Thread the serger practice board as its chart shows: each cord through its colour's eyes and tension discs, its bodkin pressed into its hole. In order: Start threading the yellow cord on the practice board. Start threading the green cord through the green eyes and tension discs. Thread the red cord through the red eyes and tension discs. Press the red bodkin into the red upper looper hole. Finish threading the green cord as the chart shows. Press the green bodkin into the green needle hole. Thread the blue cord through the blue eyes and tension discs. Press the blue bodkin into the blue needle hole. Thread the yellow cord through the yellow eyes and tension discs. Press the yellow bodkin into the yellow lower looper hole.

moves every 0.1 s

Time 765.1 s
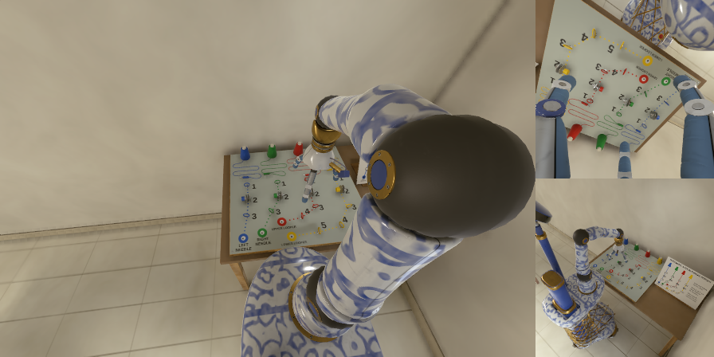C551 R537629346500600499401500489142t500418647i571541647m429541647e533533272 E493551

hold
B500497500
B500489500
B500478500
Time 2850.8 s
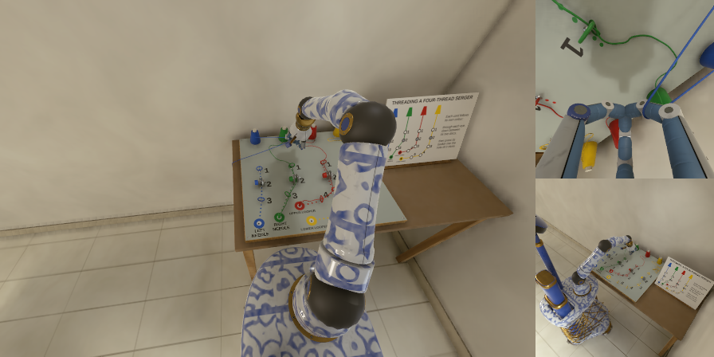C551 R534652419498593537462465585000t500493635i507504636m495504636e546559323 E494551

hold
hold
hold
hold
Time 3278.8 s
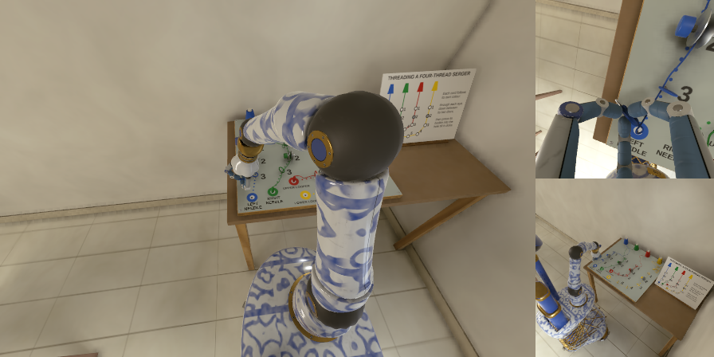C551 R477643357479597512597522488010t500487632i512506632m489506632e522537290 E494551

R508502490501491484500
R508502490500491484500
R508503490499491485500
R508504490499491485500
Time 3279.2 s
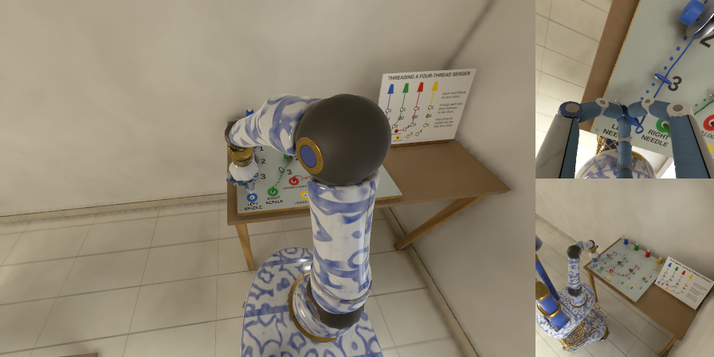C551 R481644352500599511600500502010t500488632i512506632m489506632e519538289 E494551

R507504490498490485500
R507504490497491485500
R508505490497491485500
R508505490497491485500
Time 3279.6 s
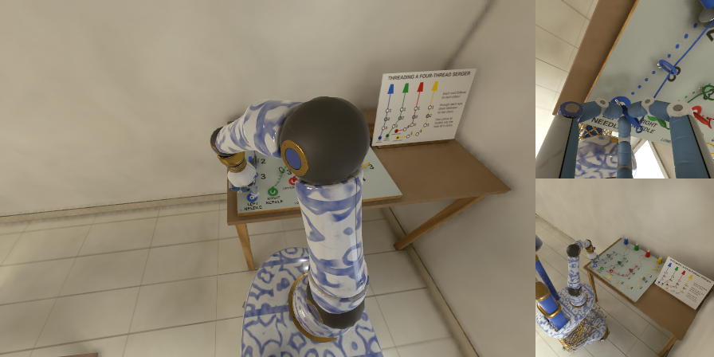C551 R485646348521597509596478516010t500488632i512506632m489506632e514539290 E494551

R508506491498493488500
R506505493498496492500
R504503496499498496500
hold
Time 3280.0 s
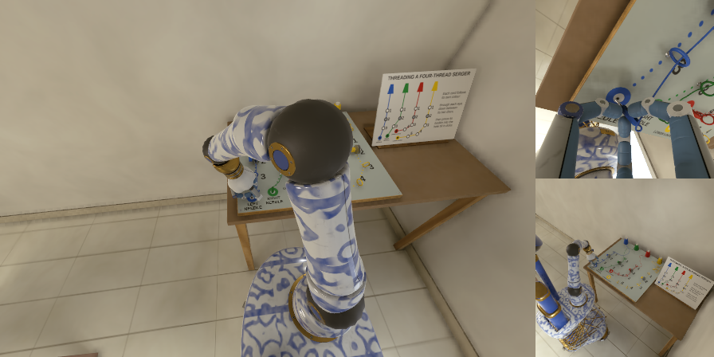C551 R488648345532594508591467524010t500488632i512506632m489506632e511540291 E494551

hold
hold
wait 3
R500500500500495500500
R500500501500490499500
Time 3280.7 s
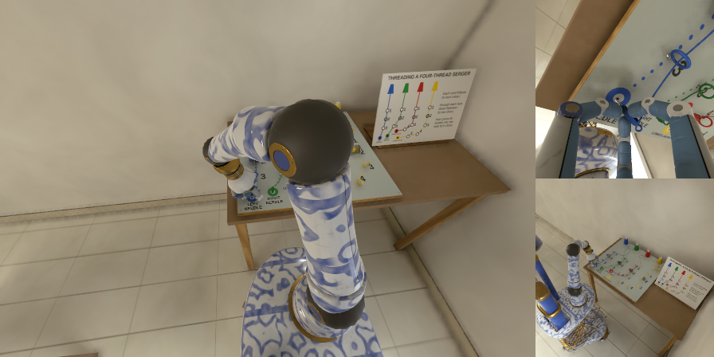C551 R488648345532594510590466529010t500488632i512506632m489506632e511540291 E494551

R501499501501488499500
R500499501501488499500
R500499501501488499500
R500500502501488498500
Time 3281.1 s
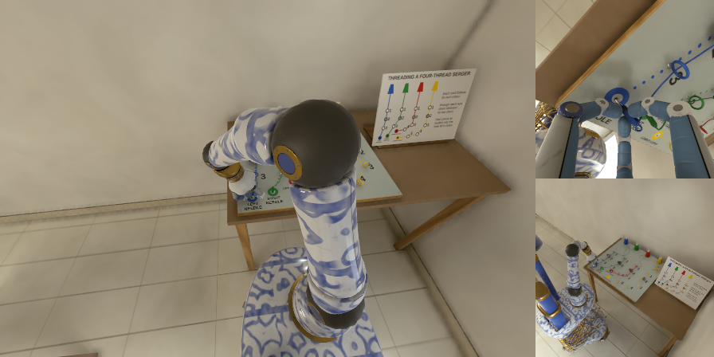C551 R488648346531593517582464544010t500488632i512506632m489506632e512539289 E494551

R501500502501488498500
R501500501501489498500
R500499500501493499500
R500499500
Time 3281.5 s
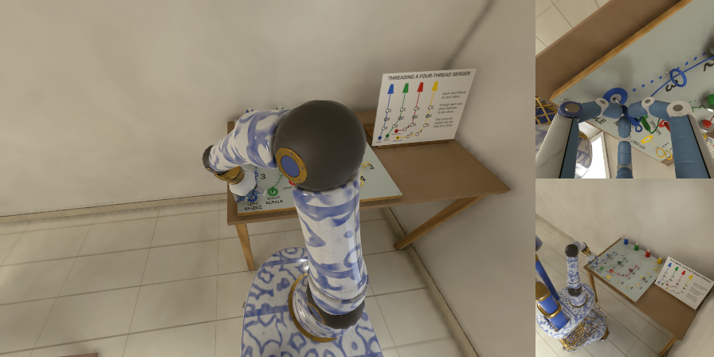C551 R488648347531592522575462554010t500488632i512506632m489506632e513539288 E494551

hold
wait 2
R502501499
R503503499
R502503499
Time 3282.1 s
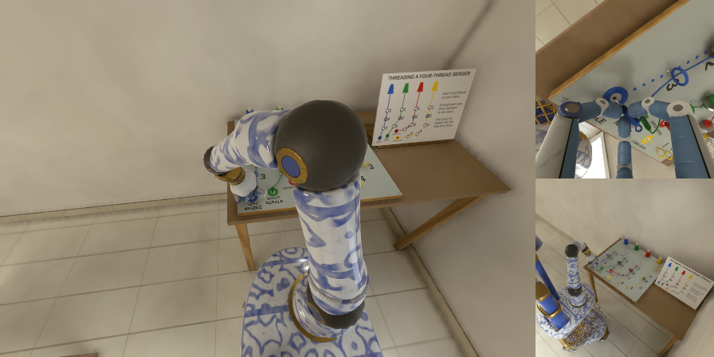C551 R489648346531592522575462554010t500488632i512506632m489506632e513538288 E494551

R501503500
R500502500
R500502500
hold
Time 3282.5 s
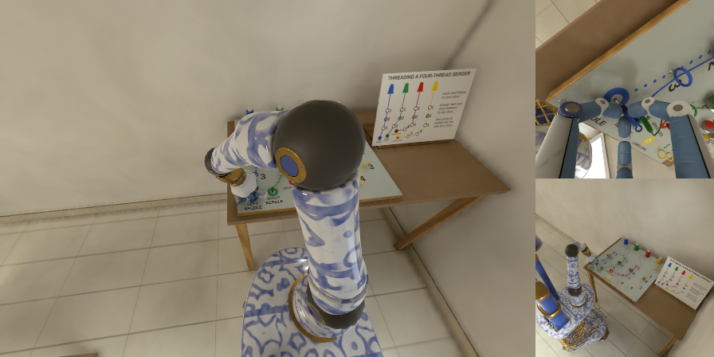C551 R489649346531592522575462554010t500488632i512506632m489506632e513539288 E494551

hold
hold
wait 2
R498500499498500502500
R497499499497500503500
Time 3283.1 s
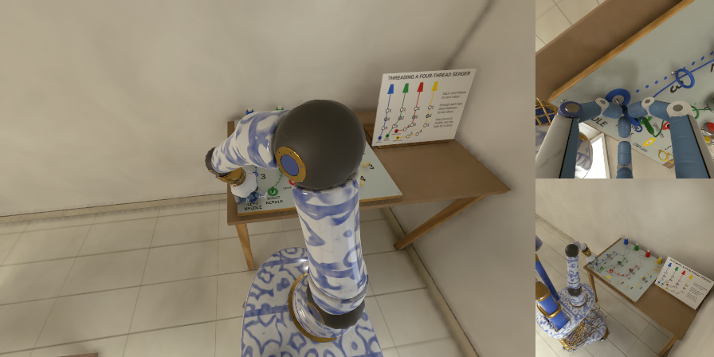C551 R489650346529593520576464555010t500488632i512507632m489506632e513539288 E494551

R497499499497500504500
R496500498497500504500
R496500498497500504500
hold
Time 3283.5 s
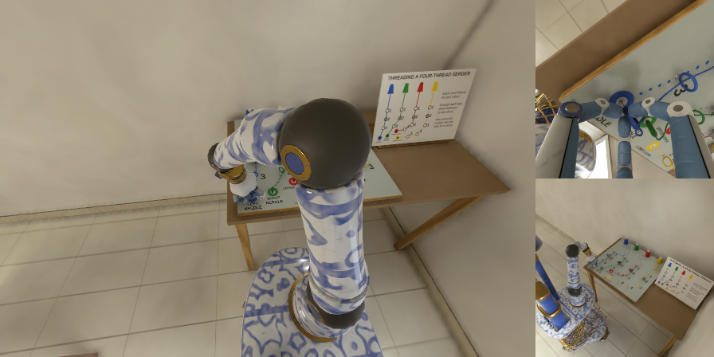C551 R487649345524596517577471556010t500488632i512507632m489506633e514538289 E494551

hold
R500501499500500501500
R499501499499500502500
R498501499498500503500
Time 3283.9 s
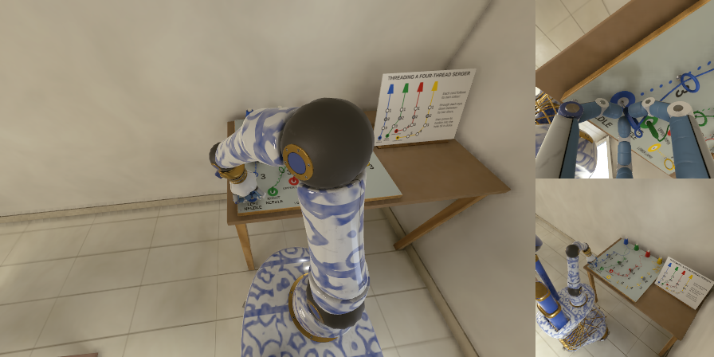C551 R487650345522596516578473556010t500488632i512507632m489506633e515538288 E494551

R497501499498500503500
R497500498498500504500
R497500498497500504500
R498501499
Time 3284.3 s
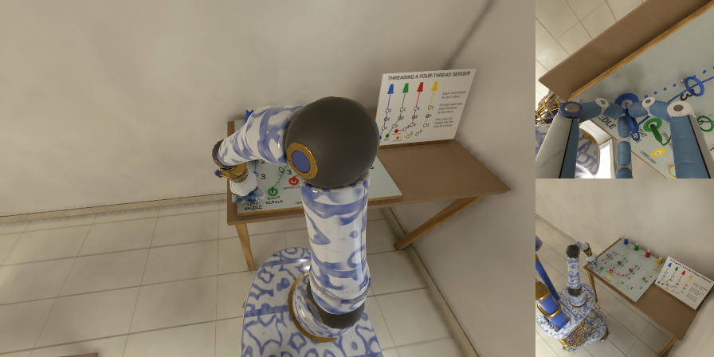C551 R485650344517598512579479557011t500488632i513507632m489506633e516538288 E494551

R499503500
hold
hold
hold
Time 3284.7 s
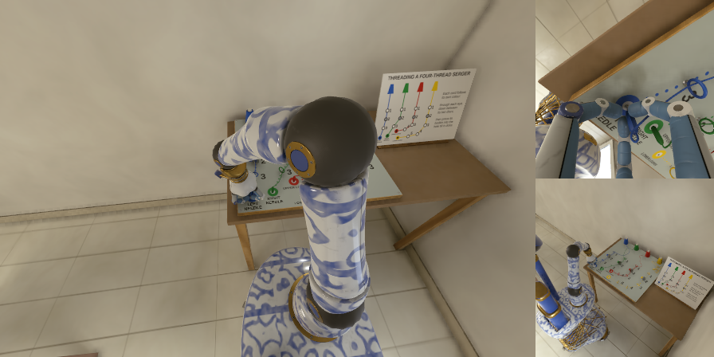C551 R485650344517598512579479557010t500488632i513507632m489506633e516538289 E494551

hold
hold
hold
hold
